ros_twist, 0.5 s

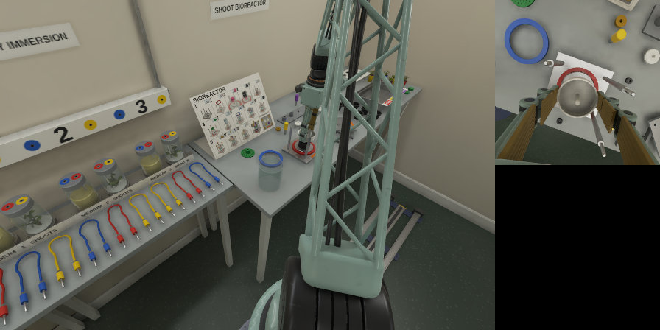R 502 -636 110, 0 0 -100, 26 -97 0, 79. Base. Camera 41 155 738, 54 -48 -69, -67 -74 0

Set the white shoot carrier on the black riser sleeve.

twist: {linear: {x: 0.000, y: 0.000, z: -0.023}, angular: {x: 0.00, y: 0.00, z: 0.00}}
gripper: {position: 0.075}
cmd_vel: {linear: {x: 0.000, y: 0.000}, angular: {z: 0.000}}
